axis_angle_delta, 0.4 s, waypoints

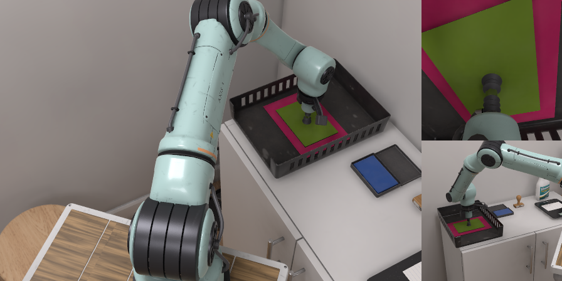R 870 -179 9, 1 -1 -100, -66 75 -1, 0. Camera -77 -262 1068, 59 23 -77, 32 -95 -4

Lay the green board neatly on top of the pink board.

position: 0.1 0.0 0.0; gripper: 4.0
